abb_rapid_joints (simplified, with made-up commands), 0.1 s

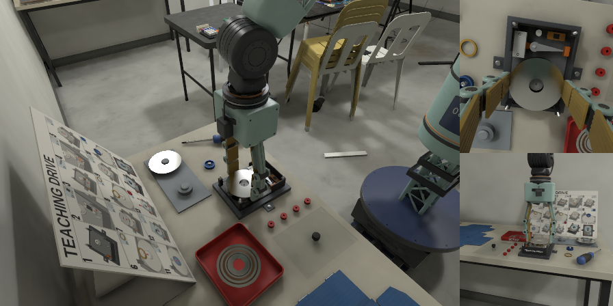R joints 12 54 85 0 41 -12, 904 -180 836, 0 0 -100, 0 100 0, 93. Torso joints 130. Base. Camera 1180 197 1360, -39 -62 -68, -84 55 -3
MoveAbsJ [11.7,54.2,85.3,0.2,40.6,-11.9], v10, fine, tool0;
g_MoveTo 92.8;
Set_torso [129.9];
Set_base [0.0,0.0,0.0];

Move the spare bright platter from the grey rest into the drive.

MoveAbsJ [11.7,54.8,85.4,0.2,39.8,-11.9], v80, fine, tool0;
g_MoveTo 83.1;
Set_base [-0.1,0.0,0.0];
